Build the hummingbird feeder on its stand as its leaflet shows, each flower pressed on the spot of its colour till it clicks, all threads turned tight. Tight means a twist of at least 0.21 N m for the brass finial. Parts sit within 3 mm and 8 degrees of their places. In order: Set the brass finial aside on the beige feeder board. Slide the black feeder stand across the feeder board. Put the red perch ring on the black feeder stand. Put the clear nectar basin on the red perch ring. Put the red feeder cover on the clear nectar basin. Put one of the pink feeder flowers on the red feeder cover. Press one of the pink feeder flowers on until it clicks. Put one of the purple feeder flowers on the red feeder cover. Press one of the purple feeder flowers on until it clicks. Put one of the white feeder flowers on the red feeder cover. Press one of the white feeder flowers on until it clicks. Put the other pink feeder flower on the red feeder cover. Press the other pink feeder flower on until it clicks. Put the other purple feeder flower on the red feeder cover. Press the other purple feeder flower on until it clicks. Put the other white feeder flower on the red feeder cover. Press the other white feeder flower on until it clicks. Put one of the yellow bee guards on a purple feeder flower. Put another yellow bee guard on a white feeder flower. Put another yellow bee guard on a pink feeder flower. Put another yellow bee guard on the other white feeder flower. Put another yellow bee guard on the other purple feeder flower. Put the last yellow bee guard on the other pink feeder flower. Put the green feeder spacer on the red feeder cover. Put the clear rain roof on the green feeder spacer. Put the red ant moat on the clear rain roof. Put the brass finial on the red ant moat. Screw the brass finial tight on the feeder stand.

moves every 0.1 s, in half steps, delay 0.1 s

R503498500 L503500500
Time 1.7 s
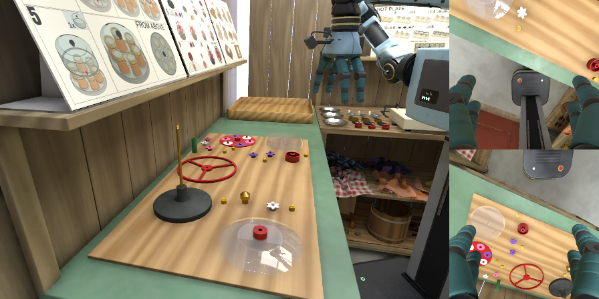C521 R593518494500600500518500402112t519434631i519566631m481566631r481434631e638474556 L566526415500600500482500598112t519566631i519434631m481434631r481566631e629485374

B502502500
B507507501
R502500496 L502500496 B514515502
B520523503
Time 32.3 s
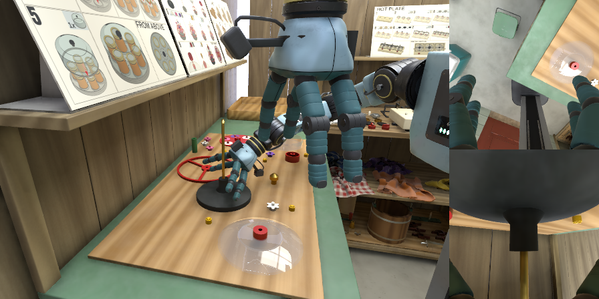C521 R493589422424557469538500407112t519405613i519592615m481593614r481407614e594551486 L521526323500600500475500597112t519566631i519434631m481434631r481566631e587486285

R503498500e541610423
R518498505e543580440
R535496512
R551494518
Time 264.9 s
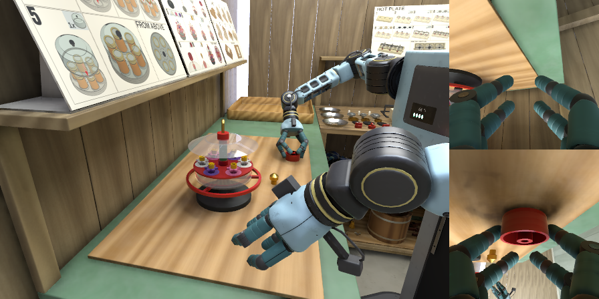C521 R563594487498574433600500496048t518469631i519533631m481514628r481486628e632518527 L510569334446574540440500420024t518520631i519480631m481480631r481521631e612528286

R501466499
R501472499
hold
hold
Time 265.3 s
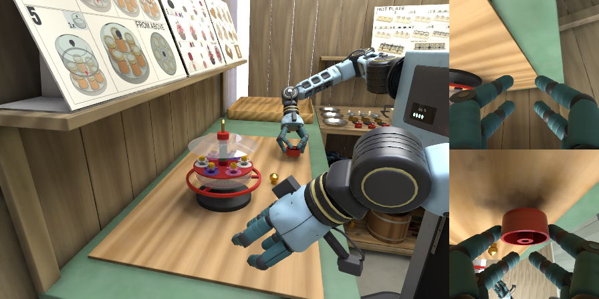C521 R563589488498574433600500496048t518469631i519533631m481514627r481486627e634517526 L510569334446574540440500420024t518520631i519480631m481480631r481521631e612528286

hold
hold
R496474493
R487448485e500500500
R471420467e489502502
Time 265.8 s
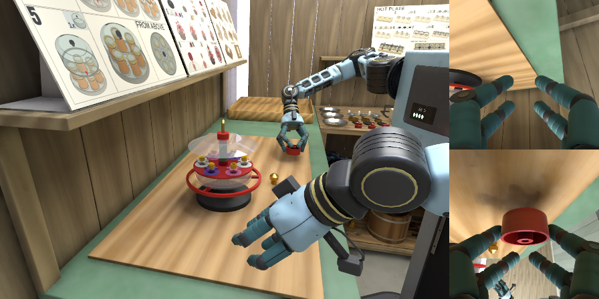C521 R563588487498574433600500496048t518469631i519533631m481514627r481486627e634517526 L510569334446574540440500420024t518520631i519480631m481480631r481521631e612528286

R453406451e473502506
R438402437e449504509
R429406427e429510510
R423408421
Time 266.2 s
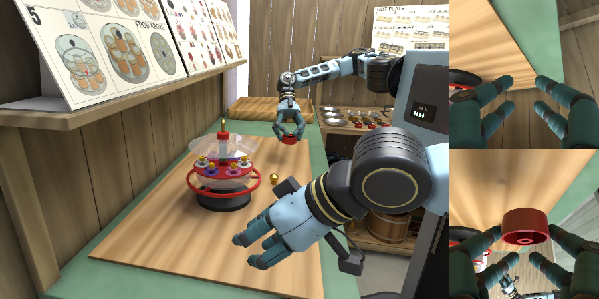C521 R556574481498575433600500496048t518469631i519533631m481514627r481486627e631517527 L510569334446574540441500420024t518520631i519480631m481480631r481521631e612528286

R421412418
R419416416
R417418413
R415422412
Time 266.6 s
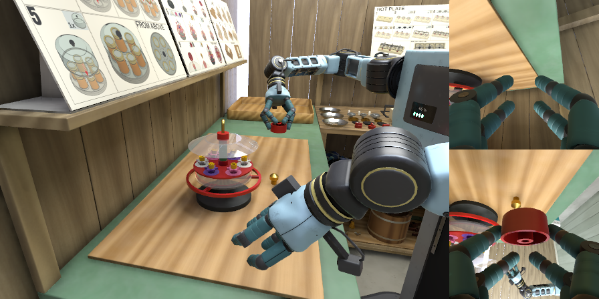C521 R544561470498575433600499497048t518469631i519533631m481514627r481486627e616518528 L510569334446574540441500420024t518520631i519480631m481480631r481521631e612528286

R414426411
R414430411
R413432409
R411436408
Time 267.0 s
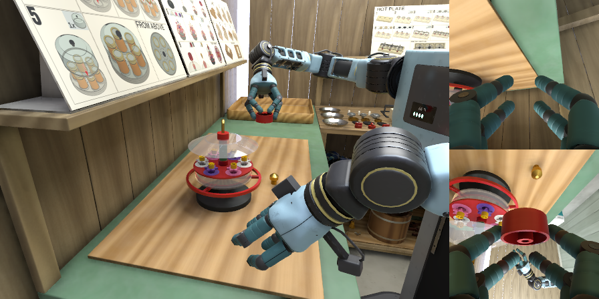C521 R528547453499574433600499497048t518469631i519533631m481514627r481486627e595520524 L510569334446574540441500420024t518520631i519480631m481480631r481521631e612528285

R410440406
R409446405e386486415
R409454405e394478407
R417468408
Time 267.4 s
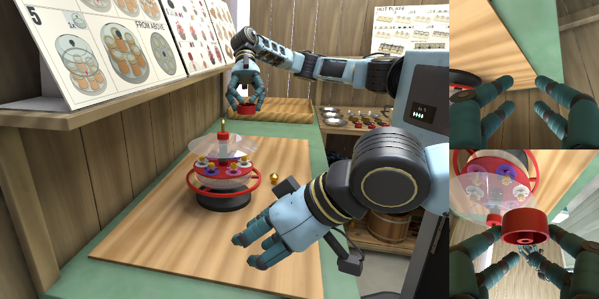C521 R512537438499574433600499497048t518469631i519533631m481514627r481486627e575520513 L510569333446574540441500420024t518520631i519480631m481480631r481521631e612528285

R429484418501502501500
R451502437
R470516457
R486518478
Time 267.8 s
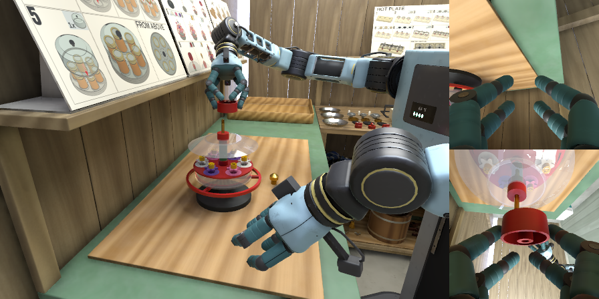C521 R499533424500574433600498497048t518469631i519533631m481514627r481486627e562517499 L510569333446574540441500420024t518520631i519480631m481480631r481521631e613528285

hold
hold
hold
hold
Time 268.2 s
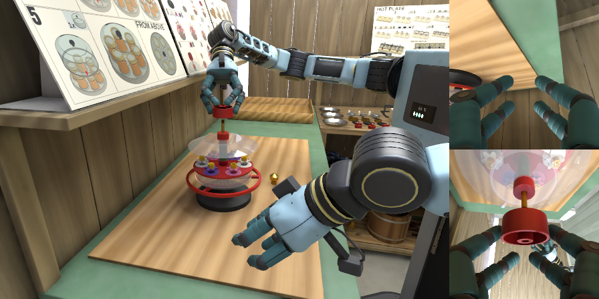C521 R497535421499575433600499497048t518469631i519533631m481514627r481486627e561517497 L510569333446574540441500420024t518520631i519480631m481480631r481521631e613528285

R501506499
R501514499
R501520499
R503520500
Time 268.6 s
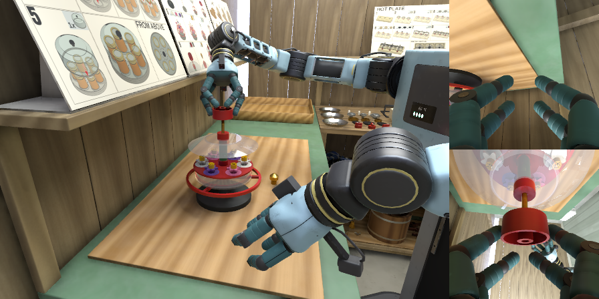C521 R497537421498575433600499496048t518469631i519533631m481514627r481486627e561518497 L510569333446574540440500420024t518520631i519480631m481480631r481521631e613528285

R503514500
hold
hold
R503500500
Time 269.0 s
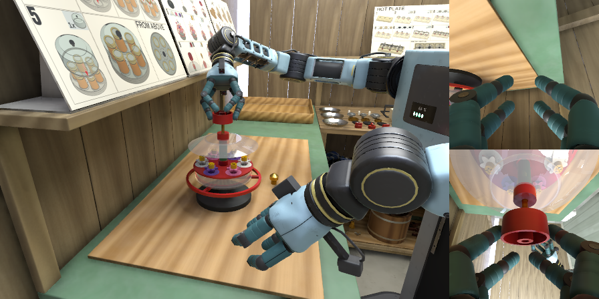C521 R497539421498574433600499496048t518469631i519533631m481514627r481486627e561519497 L510569333446574540440500420024t518520631i519480631m481480631r481521631e613528285

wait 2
R503506500
R503514500
R503520500
R503522500
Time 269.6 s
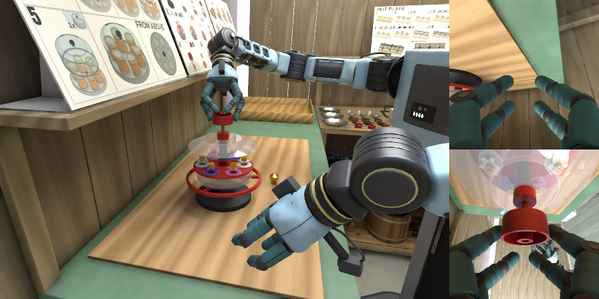C521 R497540421498575433600499496048t518469631i519533631m481514627r481486627e561519497 L510569333446574540440500420024t518520631i519480631m481480631r481521631e613528285

R503522500
R503522500
R501522501
R501518501
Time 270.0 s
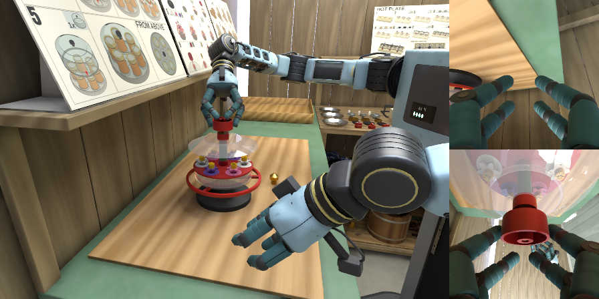C521 R497544421498575433600499496048t518469631i519533631m481514627r481486627e561521498 L510569333446574540440500420024t518520631i519480631m481480631r481521631e613528285

R503512500
Rt500509499i500484497
Rt500503500i500495499
Rt500499500i500501500m500501500r500499500
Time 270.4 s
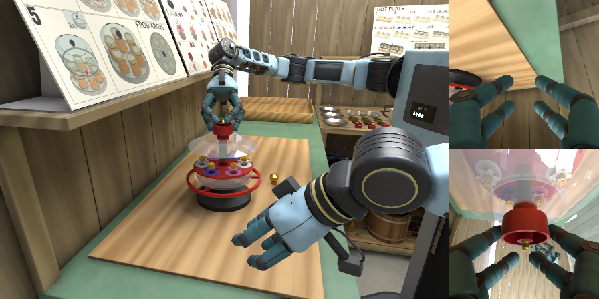C521 R497547421498574433600499496048t518469631i519533631m481514627r481486627e562522498 L510569333446574540440500420024t518520631i519480631m481480631r481521631e613528285

Rt500497500i500503500m500503500r500497500
Rt500495500i500505500m500506501r500494501
Rt500489500i500511500m500521503r500479503
Rt500492500i500507500m500521503r500479503
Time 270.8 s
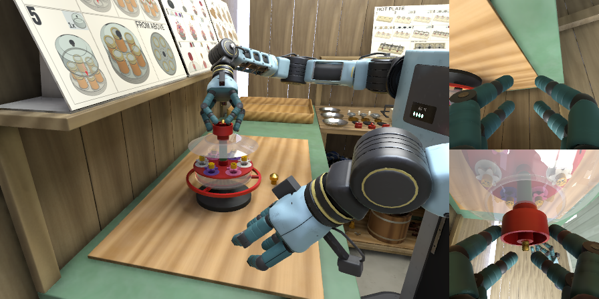C521 R497547421498575433600499496056t518465631i519537631m481517628r481482628e562522498 L510569333446574540440500420024t518520631i519480631m481480631r481521631e613528285

Rt500498500i500501500m500518502r500482502
hold
hold
Rm500503500r500497500
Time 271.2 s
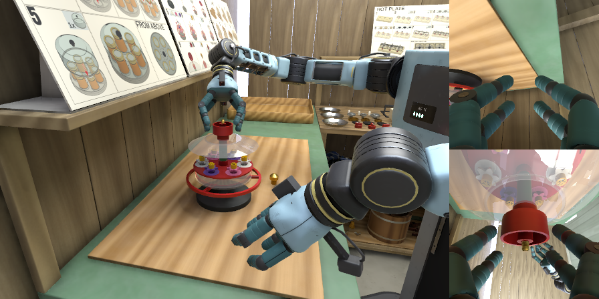C521 R497547421498575433600499496065t518460631i519541631m481537631r481463631e562522498 L510569333446574540440500420024t518520631i519480631m481480631r481521631e613528285

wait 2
R502484514
R503472530
R504466550
R505470560t500506500i500495499m500494500r500506500
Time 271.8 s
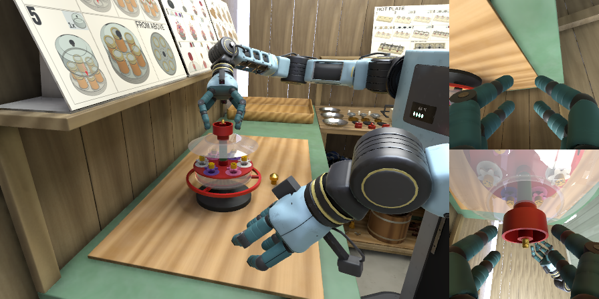C521 R497545423498575433600499496064t518460631i519541631m481539631r481461631e562521499 L510569333446574540440500420024t518520631i519480631m481480631r481521631e613528285

R508476563501504499500t500512500i500489499m500488500r500512500
R512482559504506499500i500488500
R533494548514512498500t500502500i500496500m500497500r500503500
R557506540523518498500t500505499i500491499m500491499r500509499
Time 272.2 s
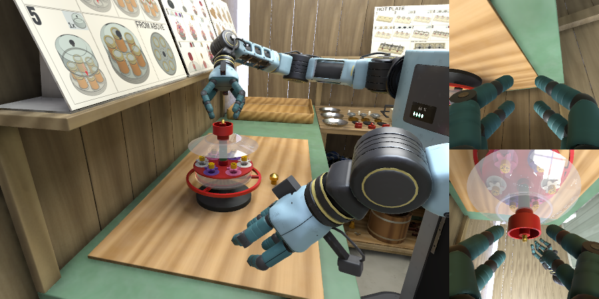C521 R498541431497575434600499495049t518468631i519534631m481532631r481468631e565520503 L510569333446574540440500420024t518520631i519480631m481480631r481521631e613528285

R588522529529524496500t500502500i500498500m500498500r500502500
R608536521531528496500t500506499i500492499m500492499r500508499
R617548516532530493500t500502500i500497500m500497500r500503500
R614554513530532492500t500499501i500500501m500502501r500499501
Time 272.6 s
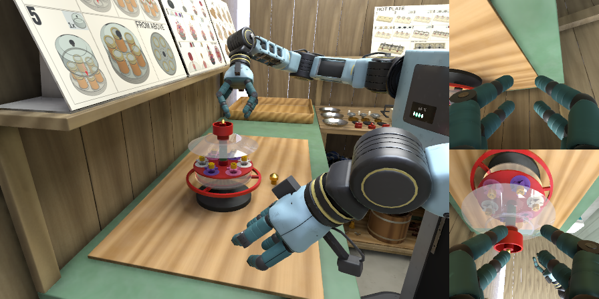C521 R510544438491584446598499482037t518474631i519527631m481526630r481474630e574519512 L510569333446574540440500420024t518520631i519480631m481480631r481521631e613528285

R603556512530534489500t500498501
R587556513528536489500
R567558512528536486500i500501500m500501500r500498500
R552564510528538486500
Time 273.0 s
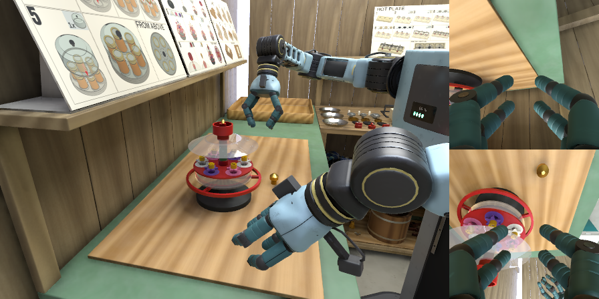C521 R527553441485592463593500463037t518473631i519526631m481527631r481474631e583519518 L510569333446574540440500420024t518520631i519480631m481480631r481521631e612528285

R535570503526536484500
R524578497526536484500e463506477 Le500500500
R516590491526534482500
R509600486527534479500
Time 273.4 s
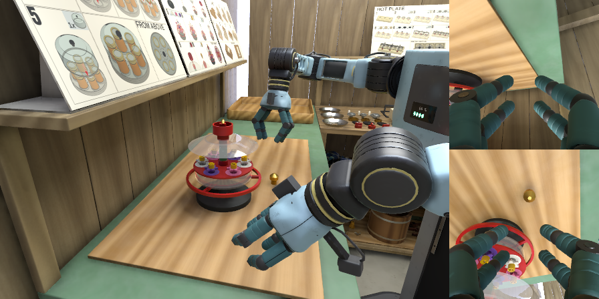C521 R533563443487597479584499446037t518473631i519527631m481527631r481473631e581521517 L510569333446574540440500420024t518520631i519480631m481480631r481521631e612528285

R504600486524528481500
R501594489518524484500
R500576492512516489500
R502556496507512493500
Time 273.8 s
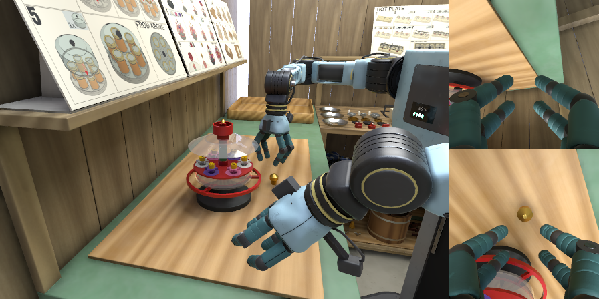C521 R534582441497600496572499430037t518473631i519527631m481527631r481473631e572524511 L510569333446574540441500420024t518520631i519480631m481480631r481521631e612528285

R501532499
hold
hold
hold
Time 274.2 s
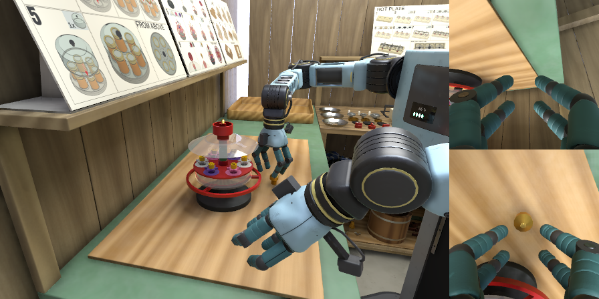C521 R534589440500600499568500427037t518473631i519527631m481527631r481473631e570526508 L510569333446574540441500420024t518520631i519480631m481480631r481521631e613528285

hold
R501520501
R501538501
R501546501
R501538501
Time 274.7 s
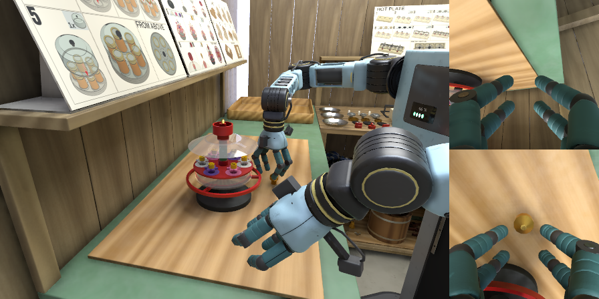C521 R534592440500600499568500427037t518473631i519527631m481527631r481473631e570527508 L510569333446574540441500420024t518520631i519480631m481480631r481521631e613528285

hold
R503510500
hold
hold
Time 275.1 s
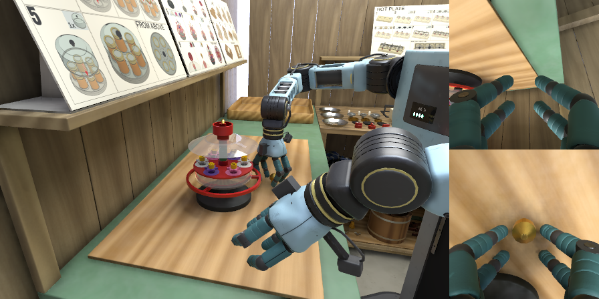C521 R534597441500600499568500427037t518473631i519527631m481527631r481473631e570529508 L510569333446574540440500420024t518520631i519480631m481480631r481521631e613528285

hold
Rt500506500i500495500m500490500r500511500
hold
Rt500506500i500495500m500495500r500505500
Rt500506500i500495500m500496500r500504500
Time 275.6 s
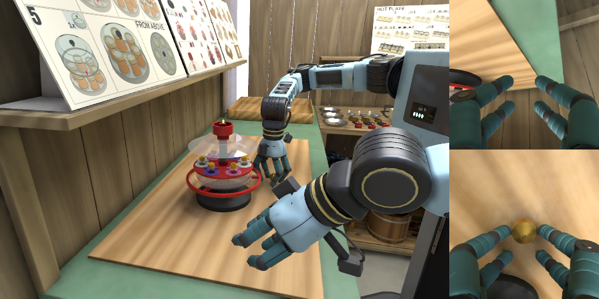C521 R534597441500600499568500427030t518478631i519524631m481521631r481480631e570529508 L510569333446574540440500420024t518520631i519480631m481480631r481521631e613528285

Ri500495500
Rt500503499i500496499m500496499r500504499
Rt500507497i500488496m500490496r500510496
Rt500512495i500481493m500484493r500516493
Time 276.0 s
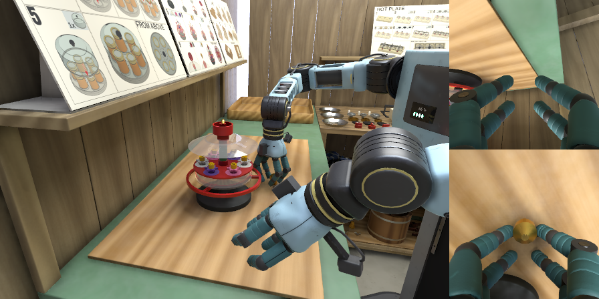C521 R534597441500600499568500427024t518481632i519521632m481516631r481484631e570529508 L510569333446574540440500420024t518520631i519480631m481480631r481521631e613528285

R501496499t500513495i500480492m500484493r500516493
R501490499t500513495i500479492m500488495r500512495
R500484500m500492497r500508497
R501478501
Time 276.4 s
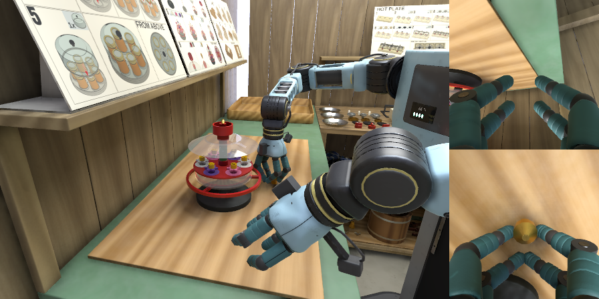C521 R534596440500600499568500427022t518482631i519520631m481506627r481494627e570529508 L510569333446574540440500420024t518520631i519480631m481480631r481521631e613528285

R501472501
R503464500
R503466500501500499500t500512496i500480493m500493497r500506497
hold
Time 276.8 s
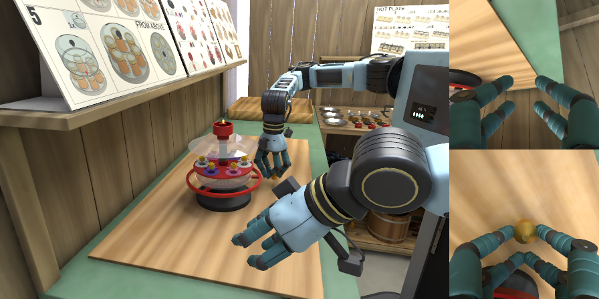C521 R534592441500600499568500427022t518482631i519520631m481506627r481494627e570528508 L510569333446574540440500420024t518520631i519480631m481480631r481521631e613528285

Rt500511496i500482493m500495497
Rt501510497m500495498r500505498
Ri500482494
hold
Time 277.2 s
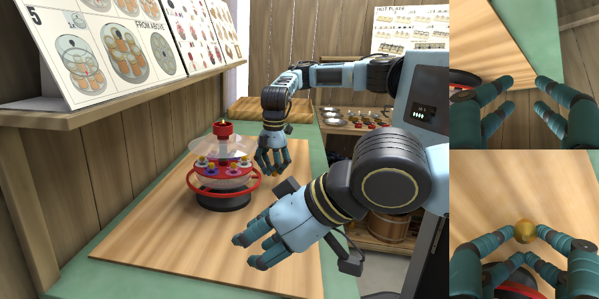C521 R534590441500600500568500427022t519482631i519520631m481506627r481494627e570527508 L510569333446574540440500420024t518520631i519480631m481480631r481521631e613528285

R503494500500494500500t500510497i500483494m500496498r500504498e496494496
R506478497500464500500i500484494r500503498e499486501
R510458496499428501500t500509497i500485495m500497499r500503499
R513440496500398503500m500498499r500502499
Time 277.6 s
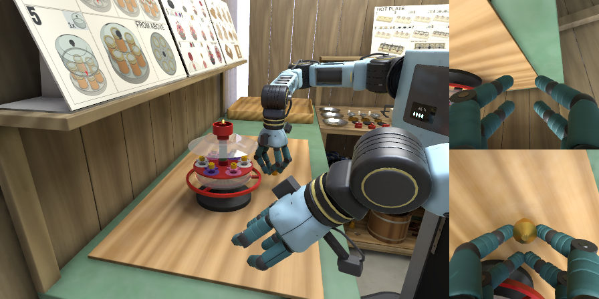C521 R534588440500600500575500434022t519482631i519520631m481506628r481494627e570526508 L510569333446574540440500420024t518520631i519480631m481480631r481521631e613528285

R513430496499382501500i500486495
R511428501501376501500
R508426503500374500500
R507426505501374501500
